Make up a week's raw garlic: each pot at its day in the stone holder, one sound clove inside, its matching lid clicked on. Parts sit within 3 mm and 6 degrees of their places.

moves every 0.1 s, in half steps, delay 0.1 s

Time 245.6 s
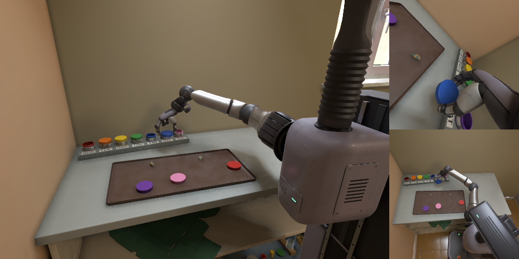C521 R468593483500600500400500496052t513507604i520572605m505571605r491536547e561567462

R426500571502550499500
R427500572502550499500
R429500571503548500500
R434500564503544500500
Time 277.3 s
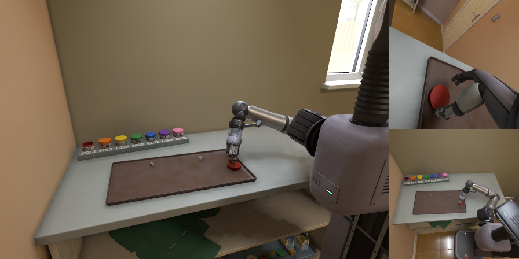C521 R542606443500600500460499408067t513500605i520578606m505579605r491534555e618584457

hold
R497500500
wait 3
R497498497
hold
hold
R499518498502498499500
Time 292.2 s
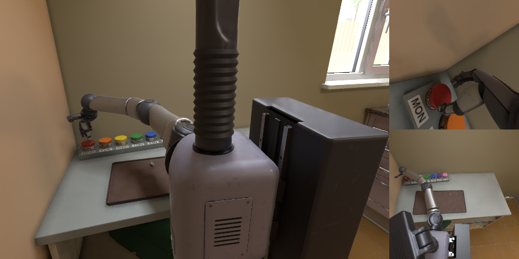C521 R378597478500600500433499575049t513508605i520570606m505568606r491533556e463555429

Rt500504500i500495500m500495500
Rt500504500i500495500m500495500
Rt500504500i500495500m500495500
Rt500504500i500494500m500495500
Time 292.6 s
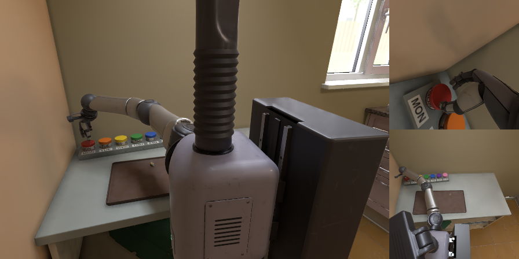C521 R378597478500600500433499575039t513512605i520565606m505562606r491533556e463555429

Rt500504500i500494500m500495500
Rt499505500i500494500m500494500
R503500497t499505500i500494500m500494500
R502502499499500498500t500505500i500493500m500494500
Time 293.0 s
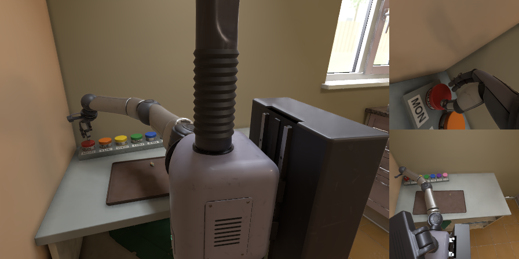C521 R378597478500600500433499575028t513517605i520558606m505556606r491533556e463555429

R502504499t500506500i500493500m500494500
R500506497t500506500i500493500m500494500
R502506496t500506500i500493500m500494500
R502506496t500506500i500493500m500494500
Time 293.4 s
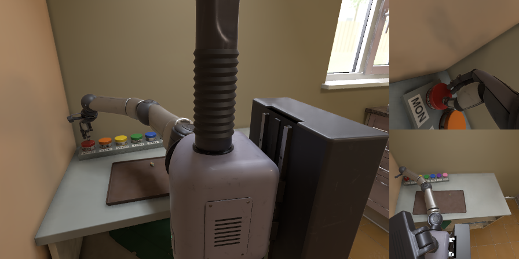C521 R378598478500600500434500575014t513523605i520550606m505549606r491533556e462555429

R502506499t500506499i499493499m500495499
R500506497t500506499
R500506497t500506500
R500506497i500499500m500499500
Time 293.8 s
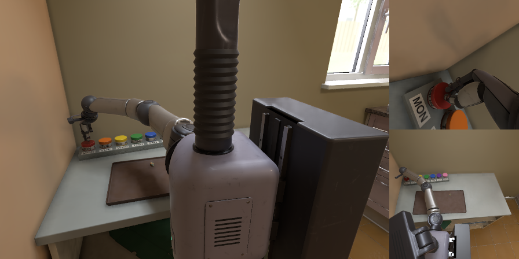C521 R378600478500600500433500575000t513530604i520542605m505543605r491533556e462555429

R502506499t500504500
R502506499t500502499i500499500
R503516497t500507498i499496499m500497499r500501499
R503528497t501511496i498494498m500495497r500500497
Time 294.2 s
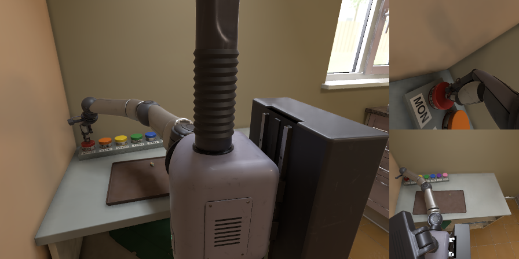C521 R378601478500600500433500575000t513534605i520542606m505542605r491533556e462556429

R503536497t501508497i499496498m500496498
R501544502t501510497i499495498m499495498r500500498
R500546503t501510497m499495498r500500498
Rr500500498
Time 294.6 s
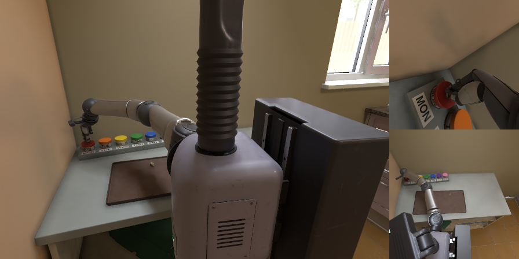C521 R378602478498600500433499575000t512536604i520540605m505541604r491534553e462556429

Rt502509497r500500498
Rr500500498
hold
Rr500501498
R497536505
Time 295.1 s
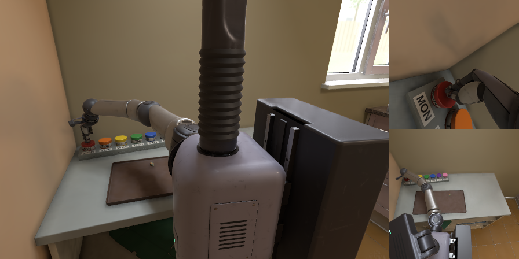C521 R379602477498600500433499574000t512538603i520540605m505542605r491534550e462556429

R497524505
R499508506r500501498
R504490507500502497500
R521480513502508499500t502507497m500496498r500501499
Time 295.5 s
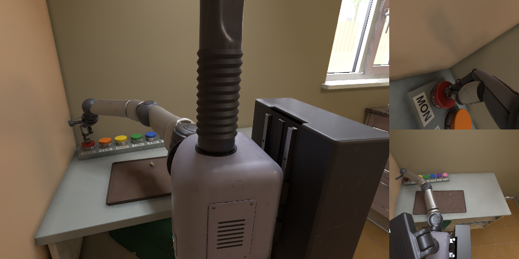C521 R378602477499600500433500574000t512537604i520540605m505541605r491535548e462556429

R551474521500516500500t501507497i499498499
R577476528500522500500m500497498r500500501
R591488532500524500500t501510497i499497499m500496498
R580504528500522500500t502511496i499497499
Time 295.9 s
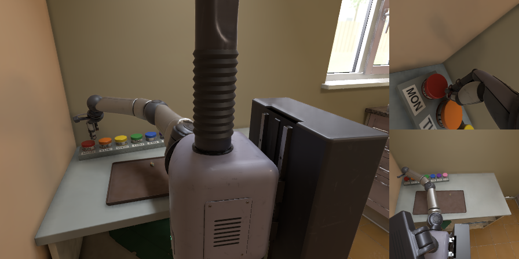C521 R386599482500600500440500580000t512536604i520539605m505541605r491536548e468556432

R555516520500516500500r500501499
R528522508t501507497i499498499m499497498
R511530501t500504498i499498499m499498499
R504534499t500502500i499499500m499499500r500499502
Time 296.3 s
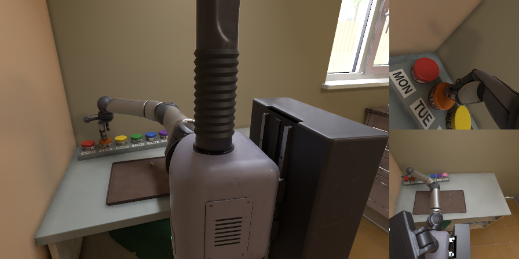C521 R395601485500600500447500585000t513536604i520540605m505541605r491536547e477558436

R502540499t501505498i499499499m500498499r500498503
R500544500t502509497i499497499m500496498r500499502
R501544502t502510496i498495498m500494497
Rr500501498
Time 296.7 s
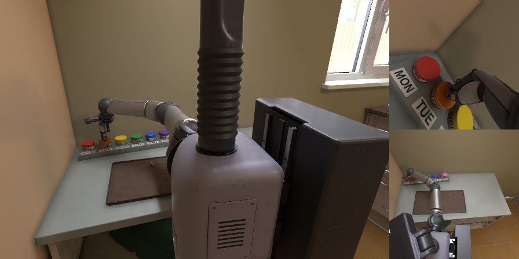C521 R395602485498600500447499585000t512537603i520541605m505542604r491535549e477558436

Rm499495498
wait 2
R501530504
R504514505
R505498506498502494500
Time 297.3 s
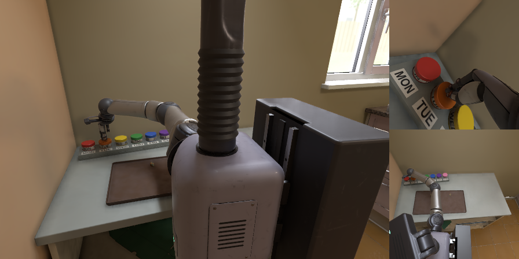C521 R395602484497600501447498585000t512537603i519541605m505541604r491536547e477559436

R515484509499506496500
R538476515500516497500i499495498
R562474522502528499500t502509497r500500499
R581482527500536500500
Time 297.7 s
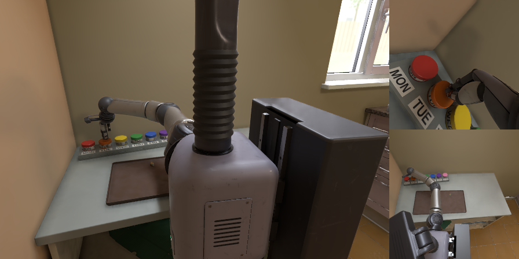C521 R397601486500600500450500586000t512538603i519541605m504541605r491536547e479559436

R584498530500538500500
R566510524500530500500
R540518514
R518526503
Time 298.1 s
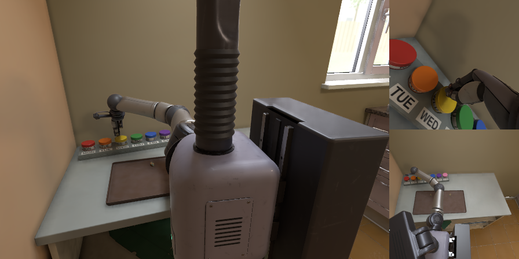C521 R410599491500600500468500595000t512538604i520541605m504541605r491536547e487562438

R504532499t501501499i499498499m501499499r500501500
R502536499r500500502e501496502
R503542500499502498500t501503499i499498499m500498499r500499503e501494502
R503544500t501508497i499495498m499495498
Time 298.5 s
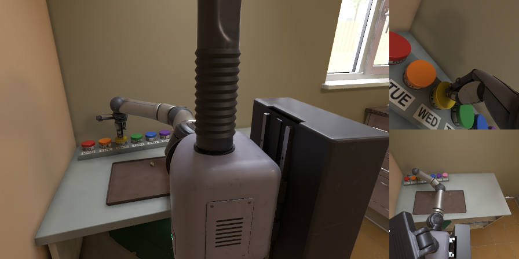C521 R412602492499600501470499596000t513537604i520541605m505542604r491536547e488563438

Rt501510497r501500500
Ri498495498r500501499
Rr500501498
hold
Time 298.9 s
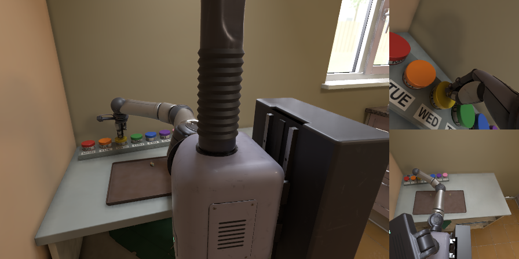C521 R412602492497600501471498596000t513537604i520541605m504540604r492535549e488562438

hold
R503528503
R503514503
R507498505
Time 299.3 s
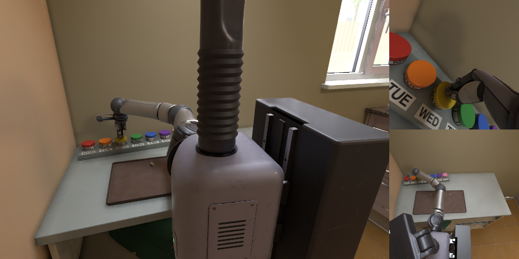C521 R412602491497600501471498596000t512538604i519542605m504541604r491536547e488562438

R514484507498504494500
R538476515499510496500
R563474521500518500500
R584484527500524500500i499494498
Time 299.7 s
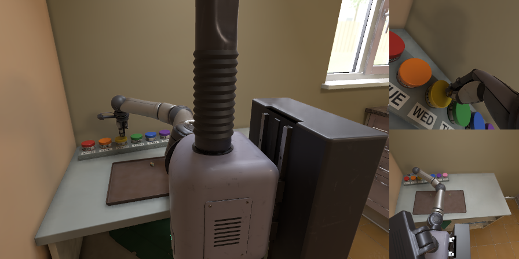C521 R415600494500600500474500597000t512538604i519542605m504541605r491536547e489562438

R588498529500526500500
R566510524500520500500
R540518514t501506497i498495498m500497498
R517526504
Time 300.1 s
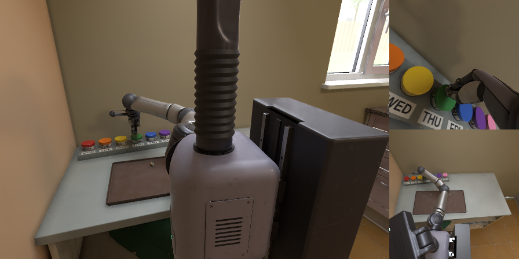C521 R428600498500600500487500599000t512538604i520541605m504541605r491536547e497564438

R506532501t501500500i499499500m501499500
R500534497t501502500r500499502
R502540499t501503499i500498499m500498499r500499503
R500542500t501507497i499496498m500496498r500499502
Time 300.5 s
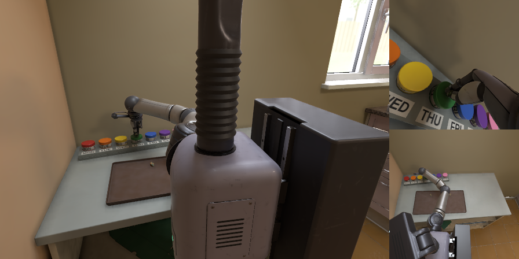C521 R429602498499600501488499599000t512538603i520541605m505541605r491536548e499565438

Rt501508497i499495498r500500499
Rm500495498
R500538503496502495500r500501498
hold
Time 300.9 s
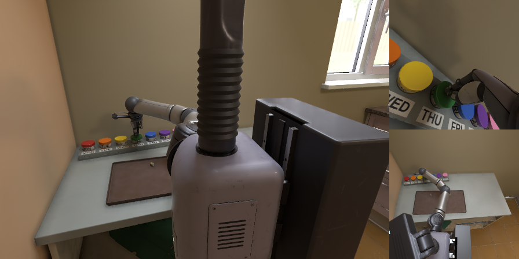C521 R429602498498600501488498599000t513539603i520541605m506541604r491535548e499565438

hold
hold
R500526503
R500512503
R503496503
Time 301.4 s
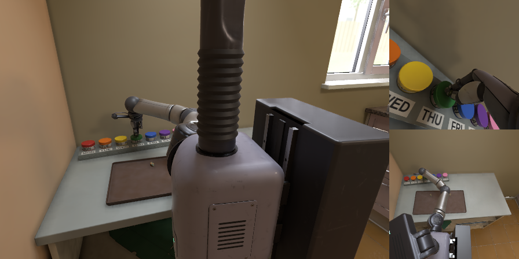C521 R429602498498600501488499599000t513539603i520541605m506541604r491536547e498565438

R511482507497504497500
R535476515500510497500t501507498m499496499
R561474520502518499500t501506498i498497499m499497499
R581484524501524502500t501505498i499498499
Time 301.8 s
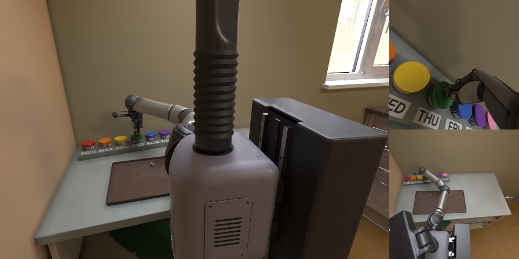C521 R431601500500600499490501600000t513537604i520540605m506541605r491536547e499565438

R584498527500526500500t501505498m500498499r500499502
R565510522500520500500t501506498i499497499
R540518514t501507497m500497498
R517524504
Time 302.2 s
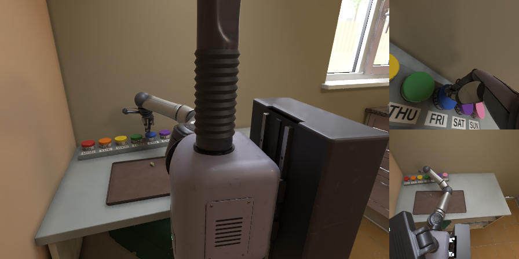C521 R444599504500600500504500600000t513537604i520540605m505541605r492535549e505567438

R506530501t500504499i499498499m500498499r500501499
R502534499t500502500i499498500m500499500r500501500
R502538499t500503499i499498499m500499499r500500501
R500540500t501505498i499497499m500497499
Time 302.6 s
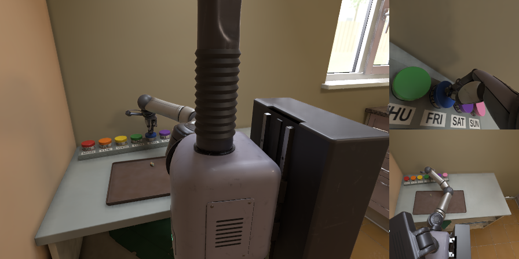C521 R446602505499600501505499600000t513538604i520541605m505541605r491536549e507567437

Rt501507497i498495498m499496498r500499500
Rt501509497r500500499
Ri498495498r500501498
Rm500496498
Rt501508497r500501498
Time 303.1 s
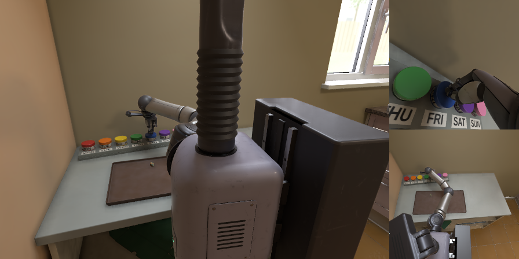C521 R446602505498600502505498600000t512538604i520542605m504541605r491536548e507567437

R501532502t501507497i499495498r500500499
R501520502
R503506503m500497498
R505490503t501508497
R523480509i498495498m500496498
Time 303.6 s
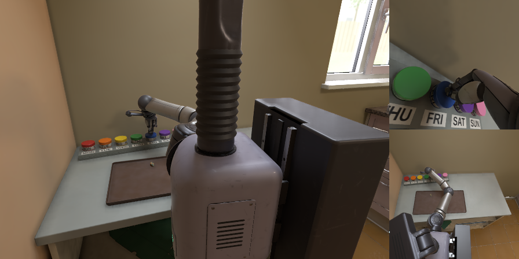C521 R446602505499600501505499600000t513538604i520541605m505540604r491536547e507567437

R549474519t501509497
R573478526m499496498
R587490530t500507497i498495498
R577504528t500505498m499497499
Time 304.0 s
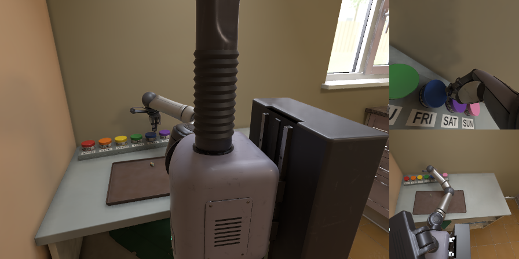C521 R452599508500600500505500600000t513539604i520542606m506540605r491536547e510567437

R552514519t501506497m500497498e523512494
R526522510t501508497i499494498m500496498e513512494
R510528502e503514497
R502532499t500501500i499497499m500499500
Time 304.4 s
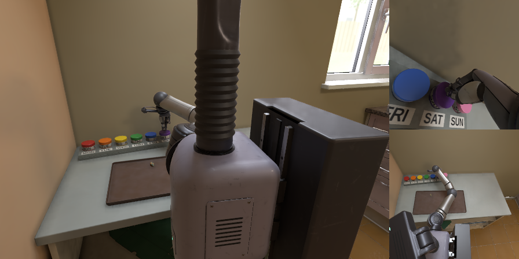C521 R463601512500600500505500600000t513539603i520542606m505540604r491536547e515569435

R500536497t500499500i499499500m500501501r500499502
R500540497t500500499m499500500r500499503
R500540500t500504499i499496499m500498499r500499503
Rt501509497i498494498m500495498r500500501
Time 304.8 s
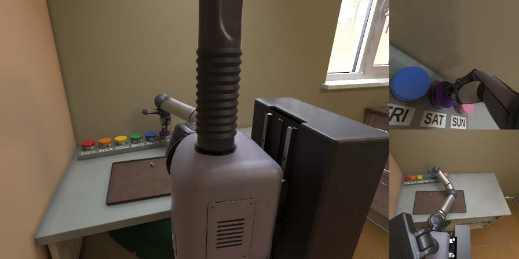C521 R463602512499600502505498600000t513538604i520542606m505541605r492535549e515570435

R501538502495502497500r500500499
R495506507500500500500t501507497i498495498m500496498r500501498
Rt500505498m500498499
hold
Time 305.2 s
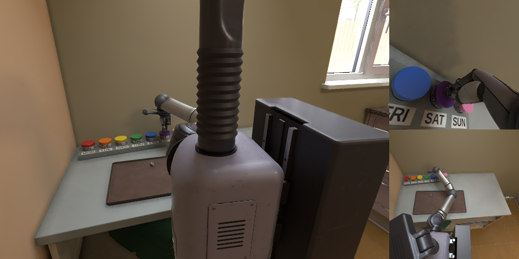C521 R463602512499600502505498600000t513538603i520542606m505540604r492535549e515570435

Rt501507498
hold
hold
R497506500t501505498i500498499
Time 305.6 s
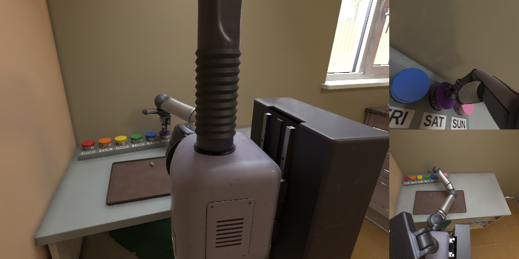C521 R463602512498600502505498600000t512537604i519540605m505540605r491536548e516570435

Rm500498499r500499501
R501498502499502498500r500499502
R508492504499504498500t501507498i499497499r500499501
R531488513499510498500
R558484520499518498500r500500499
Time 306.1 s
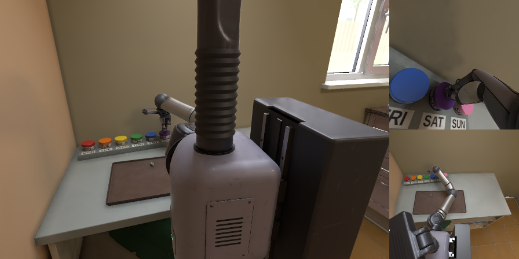C521 R463602513499600501505499600000t513537604i520540605m505540605r492535550e516570435

R578488526497524497500t500504498i499498499
R584498530497528497500t500503499m500499499r500500501
R567510525497522497500r500500502
R543516514499514498500t500506498i499497499m499498499
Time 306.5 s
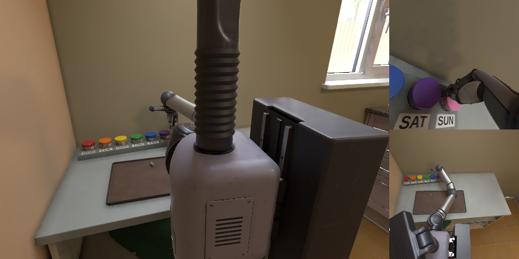C521 R474600517500600500517500599000t513537604i520541605m505540605r492535549e517569435

R519522505
R506528501t500501499i499500500m499500500r500500499
R503538500t500502499r500500501
R503546500t500506497i499496498m500498498r500499500
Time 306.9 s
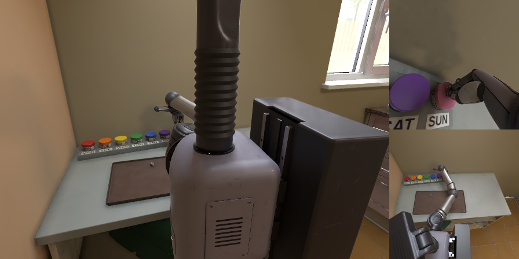C521 R479602519500600500523500597000t513538604i520541605m504540605r492535551e518568435

R504546502t501509497i498495498m500496498r500500499
hold
Rr500501498
hold
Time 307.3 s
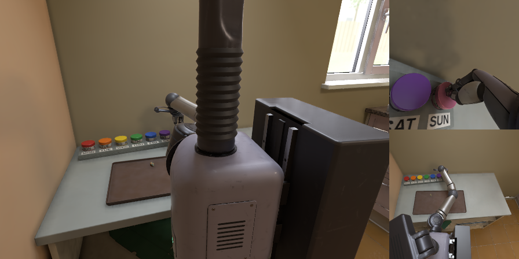C521 R479602519499600502522498597000t513539603i520542605m504540604r492535550e518569435

hold
R507534505t501504498i500499499m500499499r500500499e500514497
R507518505t500490502i502510502m501513503r500499502
R507494505t500473503i502526502m501527503r500498505
R504464502t500468502i502535501m501531502r500499507
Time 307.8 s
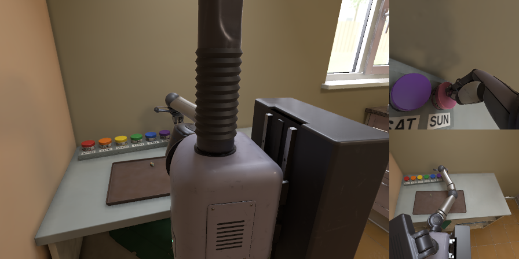C521 R479602519499600501522499597000t513538603i520542605m504541604r492535549e517570435

R505426493t501465500i500535498m501527500
R502394477t500478498i499519496m500518498
R510386446t500491499i499508497m500507499r500500501
R521404418t499499500i500502499e549494484
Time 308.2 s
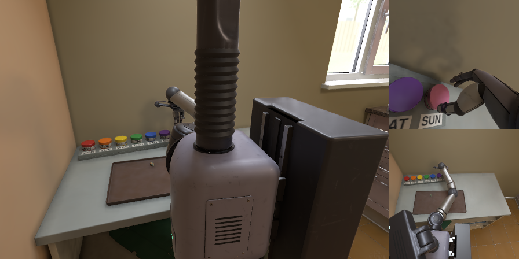C521 R480596519500600499523501597053t513506605i521572608m505572606r492534555e518566435

R532438394t500502500m500499500e573514469
R536468380e582528458
R533490380e577534455
R529498391e564532458
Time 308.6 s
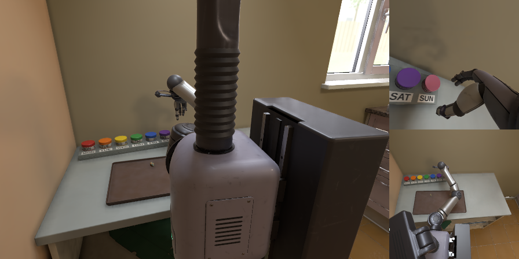C521 R484581504501600500523500597061t513503605i520576605m505576605r492534556e528567431

R521502415
R516502440
R508502465
hold
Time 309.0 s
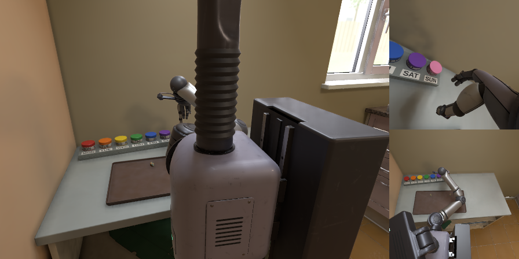C521 R489580489501600500523500597061t513503604i520576605m505576605r492534556e537571425

hold
hold
R497498497
hold
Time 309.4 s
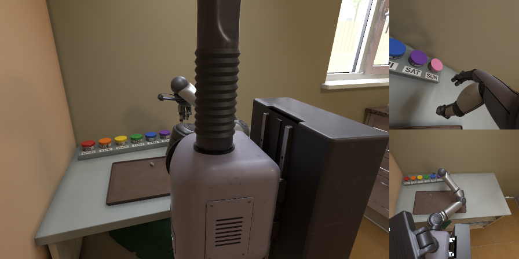C521 R489581487501600499523500597061t513503604i520576605m505576605r492534556e538572424

hold
hold
hold
hold
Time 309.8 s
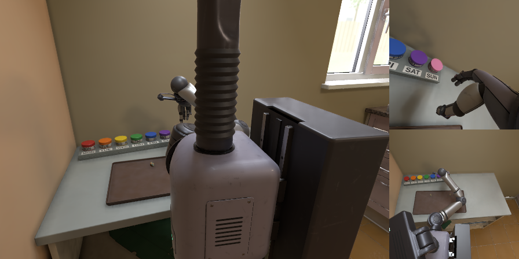C521 R489580487501600499523501597061t513503604i520576605m505576605r492534556e538572424

hold
hold
hold
hold
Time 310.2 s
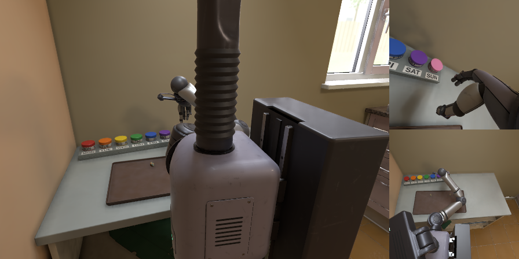C521 R489580487501600499523501597061t513503604i520576605m505576605r492534556e538572424

done
